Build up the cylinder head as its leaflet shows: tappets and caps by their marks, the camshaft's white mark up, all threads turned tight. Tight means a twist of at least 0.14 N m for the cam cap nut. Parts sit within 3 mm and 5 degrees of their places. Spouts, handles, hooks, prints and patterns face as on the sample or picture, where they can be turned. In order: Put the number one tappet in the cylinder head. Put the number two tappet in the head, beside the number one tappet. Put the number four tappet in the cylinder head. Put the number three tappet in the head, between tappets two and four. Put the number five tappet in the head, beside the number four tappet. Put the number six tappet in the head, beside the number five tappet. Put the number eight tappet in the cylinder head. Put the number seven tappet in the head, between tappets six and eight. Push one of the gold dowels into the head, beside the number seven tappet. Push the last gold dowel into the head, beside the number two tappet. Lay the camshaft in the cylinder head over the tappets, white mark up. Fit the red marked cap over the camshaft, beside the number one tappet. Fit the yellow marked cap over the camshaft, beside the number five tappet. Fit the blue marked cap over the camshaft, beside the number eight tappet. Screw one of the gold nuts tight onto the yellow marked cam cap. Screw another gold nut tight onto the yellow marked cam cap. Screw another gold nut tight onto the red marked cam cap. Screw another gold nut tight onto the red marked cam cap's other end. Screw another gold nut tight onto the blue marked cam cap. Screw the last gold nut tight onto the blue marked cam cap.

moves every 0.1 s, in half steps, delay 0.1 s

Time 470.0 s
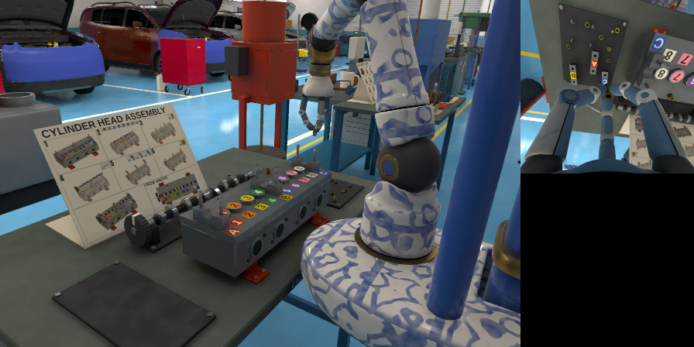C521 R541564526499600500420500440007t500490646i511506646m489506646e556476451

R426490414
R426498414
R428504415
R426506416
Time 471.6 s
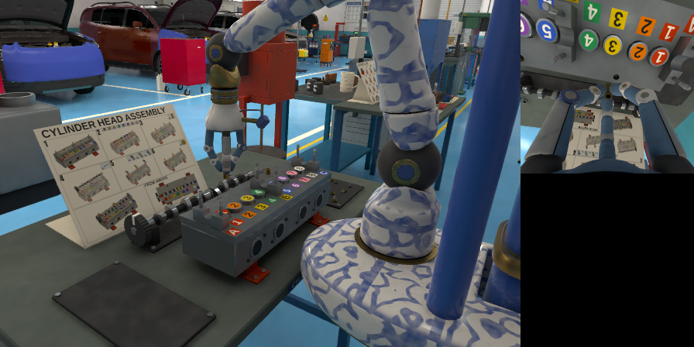C521 R481573455501600500420501440007t500490646i511506646m489506646e549472428

R491544491
R500526500
hold
hold
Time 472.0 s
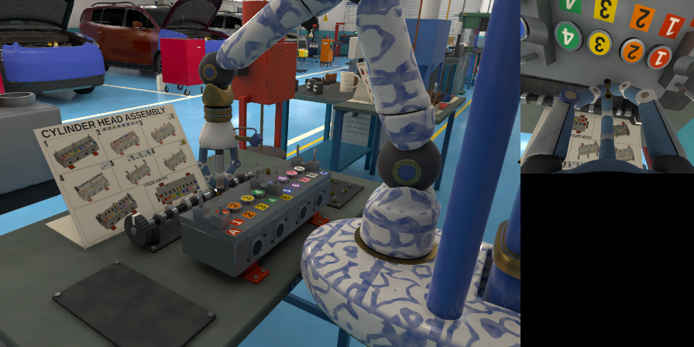C521 R479581452500600500420500440007t500490646i511506646m489506646e544474429

hold
hold
R502504502t500509495i488494493m512494493
R502510502t500510495i486493492m513493493
R502512502
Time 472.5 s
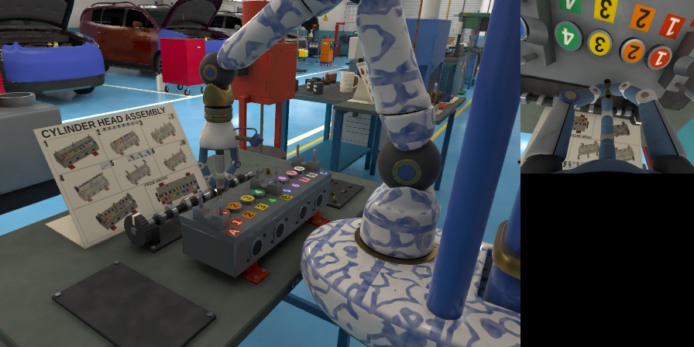C521 R479581452500600500420500440007t500490646i511506646m489506646e544474429

R500512500i486492492m514493492
R500512500t500510495
R500510500
R500506500
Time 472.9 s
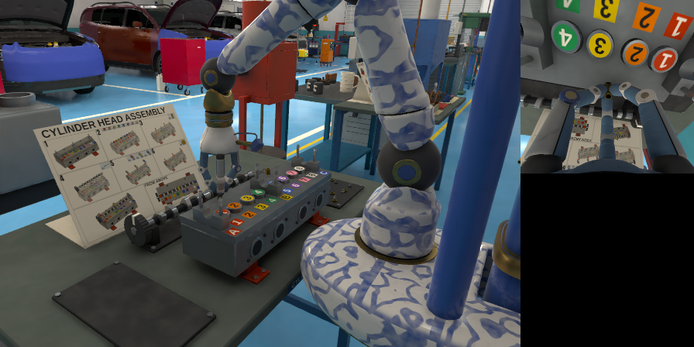C521 R479584452500600500420500440007t500491646i510506646m489506646e542474430

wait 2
R500502500t500505497i493496496m507496496
R500500500t500501500i499500500m501500500
R500498500t500499500i501500500m499500500
R500498500t500498500i501501500m499501500
R498492498t500498500i502501500m499501500
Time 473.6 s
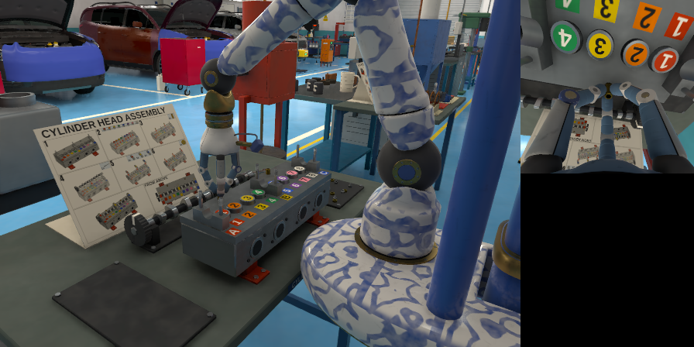C521 R479584452500600500420500440009t500490646i511507646m488507646e543474430

R498486498t500497500i502501500m498501500
R500476498i502501500
R500470498t500503500i498499500m502499500
R500476500t500504500i497498500m504498500
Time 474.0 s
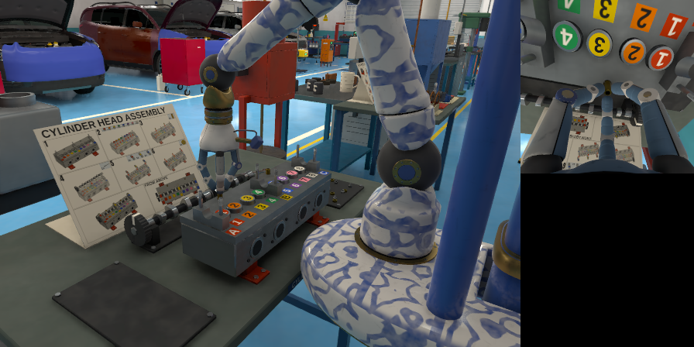C521 R479581452500600500420500440014t500486646i513508646m486508646e544474429

R500488500t500504500
Rt500505500i496497500m504498500
R500502500m504498500
R500506500t500504500i496498500m504498500
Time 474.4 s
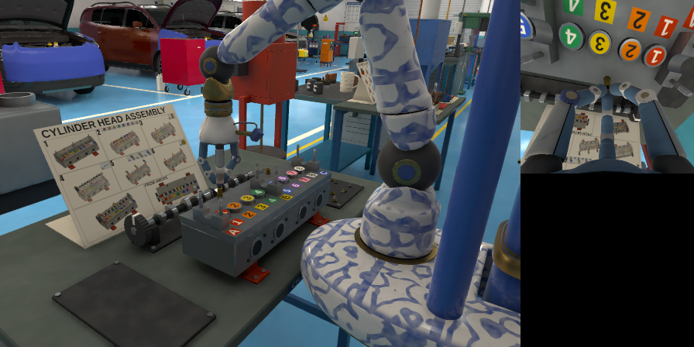C521 R479577452500600500420500440006t500491646i510506646m490506646e545473429

R500508500t500503500i496498500m504497500
R500510500i496497500m505497500
R500514500t500502499i499499499m502498499
R500518502t500506497i494496496m506496496
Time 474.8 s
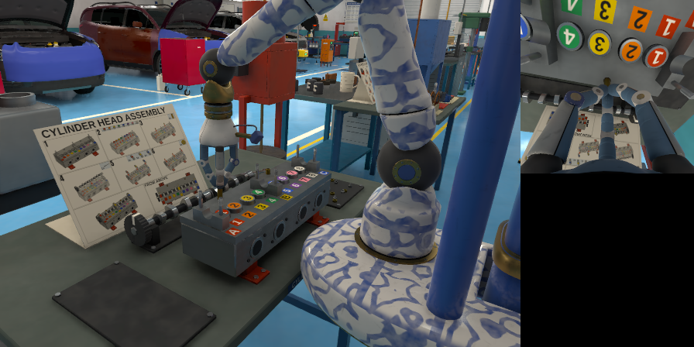C521 R479579452500600500420500440000t500494648i508505648m493505648e545473429

R502522500t500511494i488493492m512493492
R500526500t500510495i489493493m511493493
R502530500t500510495i488493493m512492493
R502534500t500511495i488492493m513491492
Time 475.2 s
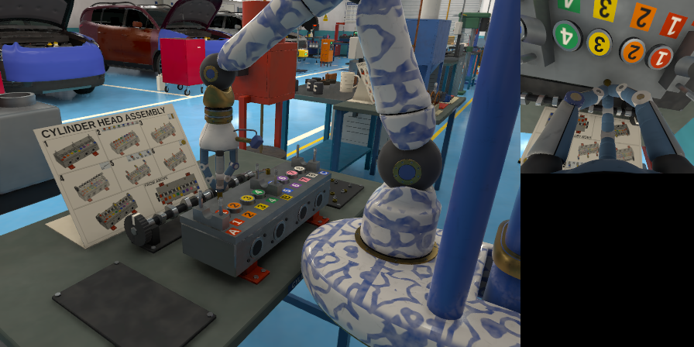C521 R479581452500600500420500440000t500495646i507505646m494505647e543474429

R502534500t500511495i487491492m514491492
R502534498t500511494i486490491m515490490
R502534498t500512494i485490491m516489490
R500532498t500513493i484489490m517489489
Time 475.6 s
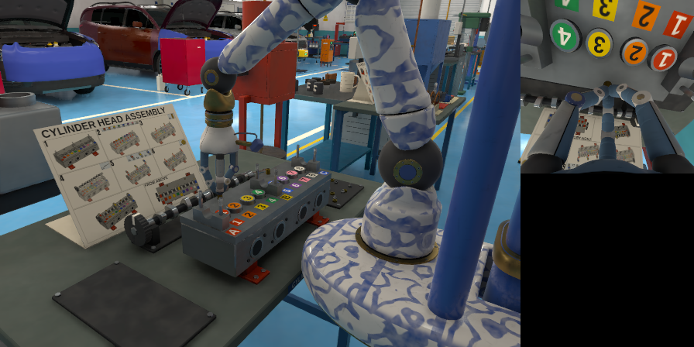C521 R479583452499600500420499440000t500496646i507505646m494505647e542474430

Rt500514492i483489488m518488488
R500530500t500515492i482488488m518487487
Rt500515491i481488487m519487486
R500526500t500516491i480487486m520486486
R500504500t500517490i479487485m521486484
R500476498
